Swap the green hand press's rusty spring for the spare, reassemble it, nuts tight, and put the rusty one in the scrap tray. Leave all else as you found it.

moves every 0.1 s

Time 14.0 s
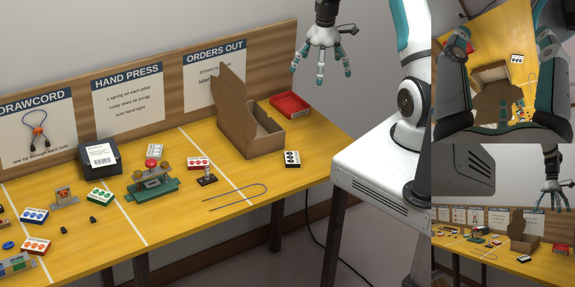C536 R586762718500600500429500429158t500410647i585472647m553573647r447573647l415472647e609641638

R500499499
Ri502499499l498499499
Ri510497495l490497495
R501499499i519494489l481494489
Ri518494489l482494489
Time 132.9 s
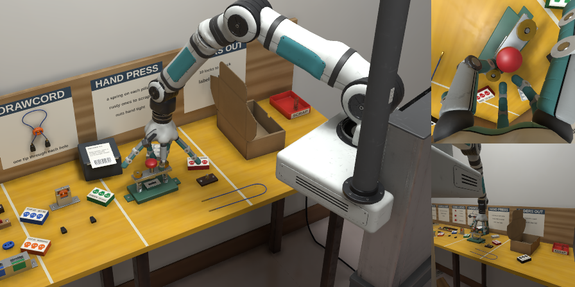C536 R460816664491599495479503598037t500472647i613463629m515521646r485521647l387463629e524678629

R507497479t500503499
R522498493t500499500
R533499504
R534500510r497493498
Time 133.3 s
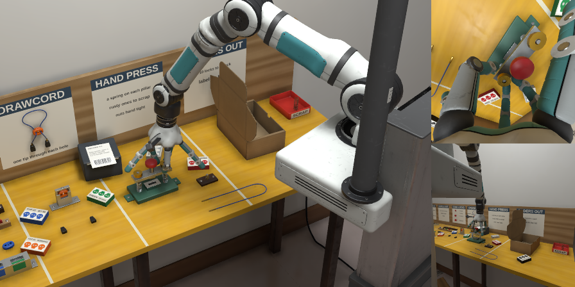C536 R466815660491599495479503598039t500475646i613463629m518522647r487526648l387463629e526673628

R515499522r497493498
R496501529m492496497r499498499
R486500516r499500500
R487499497m499499500
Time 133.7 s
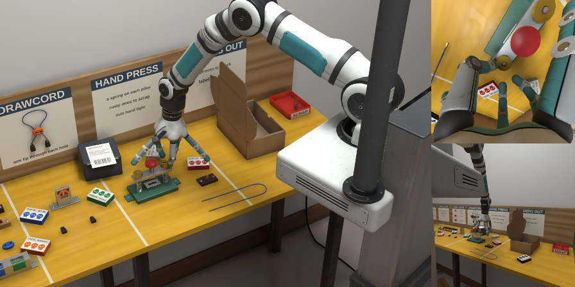C536 R468816668492599494479504598037t500472647i613463629m515521646r484520646l387463629e527676632

R483498493
R479499496t500505498
R482499487t500508497
R490498475t500509497
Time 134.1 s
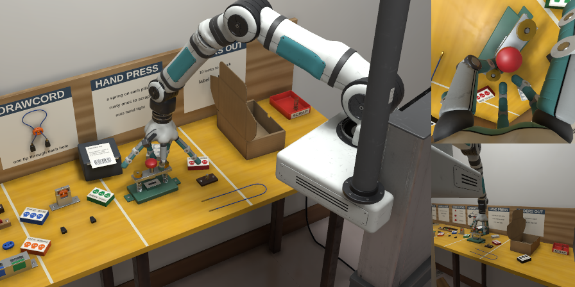C536 R460816664491599495479503598037t500472647i613463629m515521647r485521646l387463629e524678629

R507498479t500503499
R522498493t500500501
R533499504t500498501r498496500
R534499510r497493500
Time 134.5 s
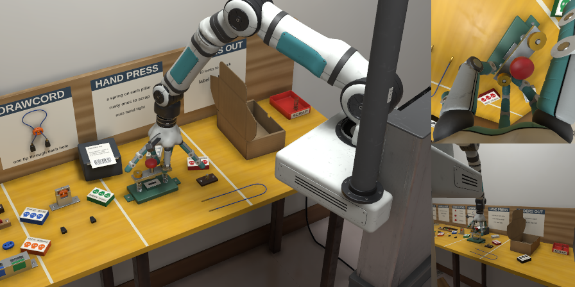C536 R466815660491599495479503598039t500475647i613463629m518522648r486526647l387463629e526673628

R515499522r498494499
R496501529m492496497r500498500
R486500516
R487499497m499499499
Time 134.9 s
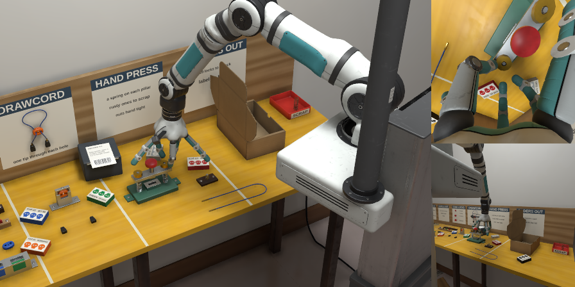C536 R467815668492599494479504598037t500472647i613463629m515521647r485521647l387463629e527676632

R483498493
R479499496t500505498
R482499487t500508497
R491498475t500509497
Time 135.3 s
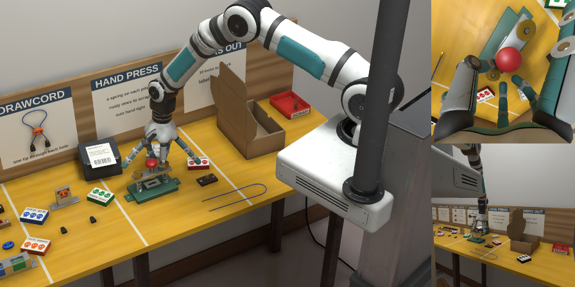C536 R460815664491599495479503598036t500472647i613463629m515521646r485521647l387463629e524678629

R507498479t500504499
R521498493t500500501
R533499504t500498501r498496499
R535500511r497493498
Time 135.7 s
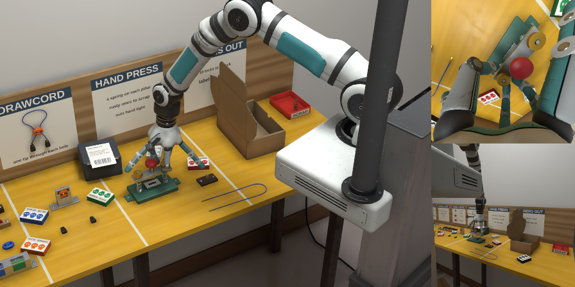C536 R466815660491599495479503598039t500475647i613463629m518522647r487526648l387463629e526673628

R515499522r497493498
R495500528m493495498r499498500
R486500515m497498499
R487500497m500499500r500501500
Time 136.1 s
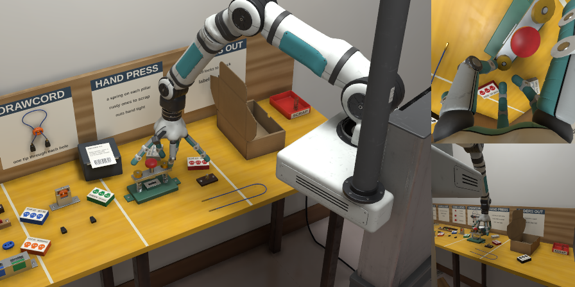C536 R467815668492599494479504598037t500472647i613463629m515521646r484521647l387463629e527676632

R483498494
R480498499t500505498
R486499503t500508497
Rt500510496
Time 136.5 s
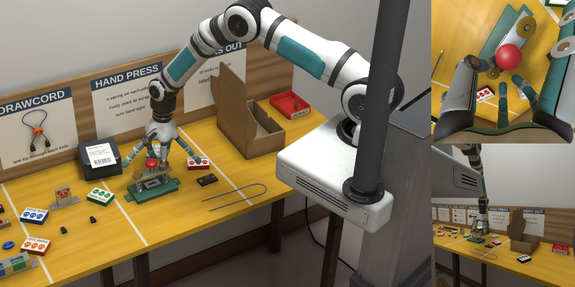C536 R460815666492600495479503598039t500468648i613463629m515521647r484521646l387463629e525679630

Rt500510496
Rt500510496
R502497499t500511496
R498497486t500511496
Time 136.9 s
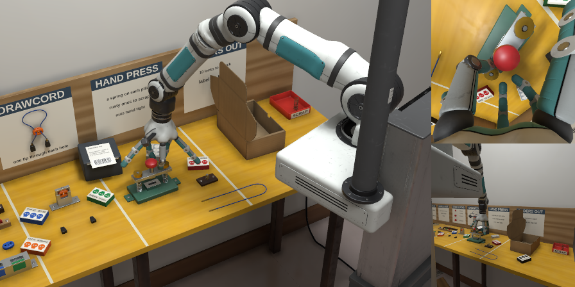C536 R460815666491599495479503598038t500471647i613463629m515521647r484521646l387463629e524679630

R497498474t500511496
R507498479t500503499
R520499493t500498501
R532500504t500494502r499494499
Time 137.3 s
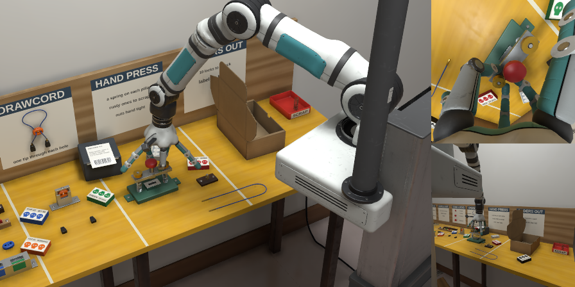C536 R462815659491599496479502598035t500480644i613463629m515521647r487528648l387463629e524674627

R534500510t500494502r500492499
R515499522t500496502m496500499r500494499
R495500529m492496497r500498500
R486499516r499500500
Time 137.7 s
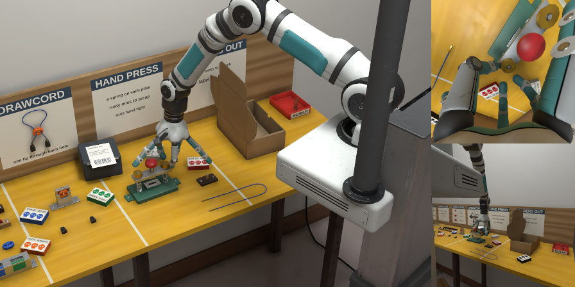C536 R468815667491599495479503598036t500474647i613463629m516522647r485520646l387463629e527675632

R488499497m499499500
R483498494t500503499
R479499496t500505498
R482499487t500508497
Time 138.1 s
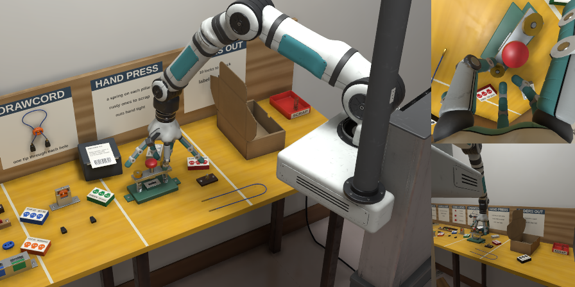C536 R462815666492599494479504598040t500468649i613463629m515521647r485521647l387463629e525678630

R490498475t500510496
R507498479t500504499
R521498493t500499500
R533499504t500498501
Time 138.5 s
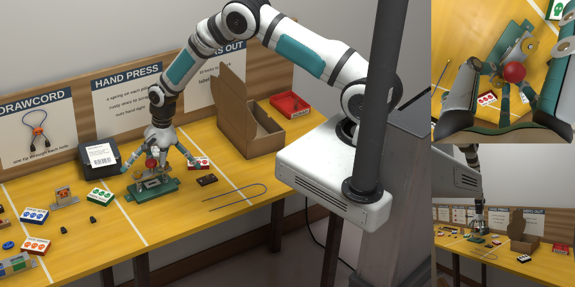C536 R462815659491599496479502598037t500476646i613463629m515521647r489528647l387463629e524674627

R535500510t500498501r497494499
R515499522r498494499
R495500529m494495497r499498499
R486500516r499499500
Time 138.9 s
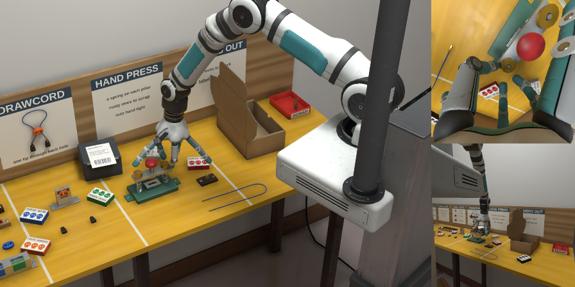C536 R468815668491599495479503598036t500474647i613463629m516522647r485521646l387463629e527675632

R487500497
R482498493m501500500
R479498496t500505498
R483499487t500509497
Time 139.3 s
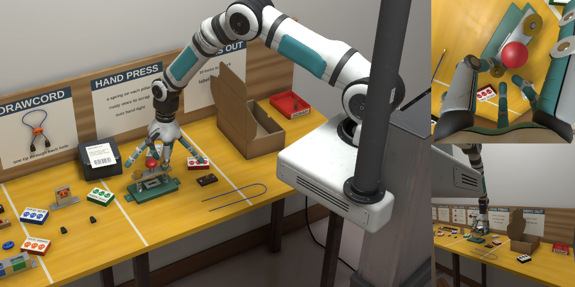C536 R462815666492599495479504598040t500468649i613463629m515521646r484521647l387463629e525678630

R491498475t500510496
R507498479t500504499
R521498493t500499500
R532499504r499496499
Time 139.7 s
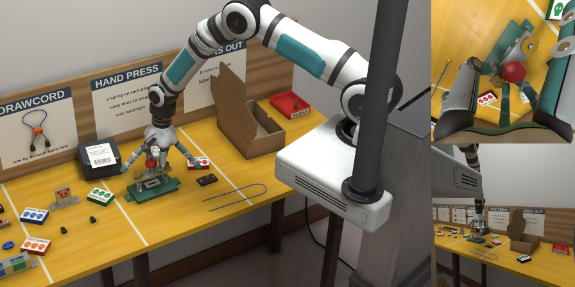C536 R462815659491599496479502598037t500476646i613463629m516521646r489528647l387463629e524674627

R535500511t500498501r496492499
R515499522m497499500r498494499
R495500528m493495498r500498500
R486500515m496497499
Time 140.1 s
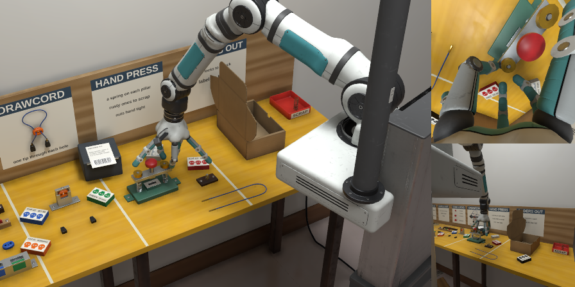C536 R468815667491599495479503598036t500474647i613463629m516522647r484520647l387463629e527675632

R487500497m499499500r500501500
R482498494
R479498497t500505498
R483499487t500508497
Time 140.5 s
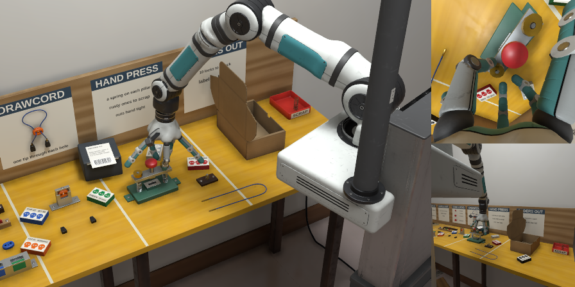C536 R462815666492599495479504598040t500468649i613463629m515521647r484521647l387463629e525678630

R491499475t500510497
R507498479t500504499
R521497493t500499500
R532499504r499495499
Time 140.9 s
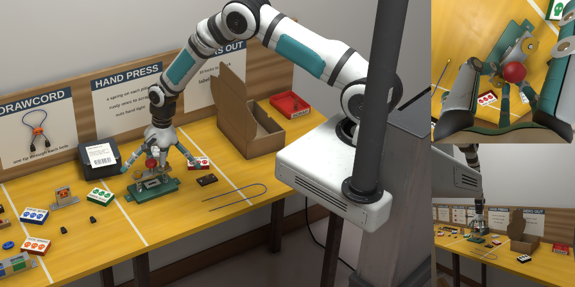C536 R462815659491599495479502598037t500476646i613463629m515521647r488529648l387463629e524674627

R534500511r496491499
R515499522m497499499
R495500528m493495497r500499500
R486500515m497498498
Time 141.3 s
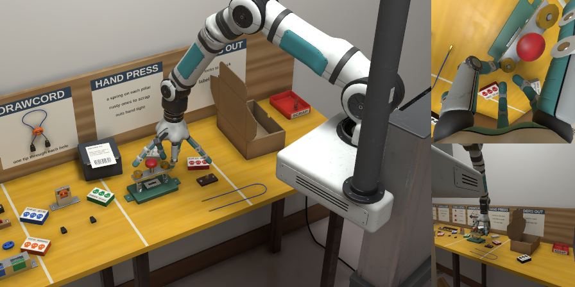C536 R468815667491599495479503598036t500474646i613463629m516522647r484520647l387463629e527675632

R487499497
R482498494m501500500
R481499498501499501500t500502499m500499500r501498500
R493498495501493502500m498496501r503496500
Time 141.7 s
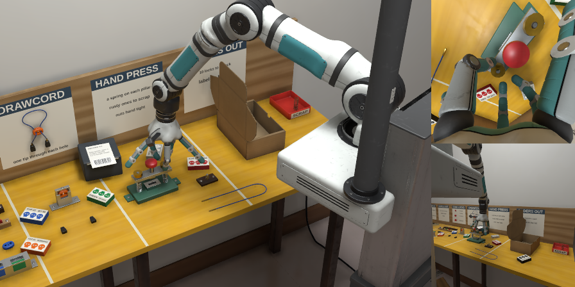C536 R462815666492599494477504597040t500467648i613463629m515521646r485521647l387463629e525678631

R509499489502486502500m495493500
R512499490502483502500m497496500r503496500
R507500495501483501500m496495500r503496500
R502500499501490500500r503496500
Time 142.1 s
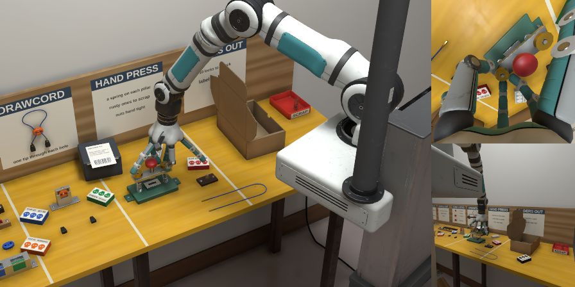C536 R464815663491599495456501590029t500471647i613463629m512516647r488516647l387463629e525675630

R501500500500499500500t500506498i499501501m497496497r503496497l501500501
R501500500500504500500t500513494i496502504m493490493r506492494l505502505
R502499500499507500500t500520489i494502505m489485488r511486489l506502505
R502498499499512499500t500518490i494502505m488484488r511486489l506502505
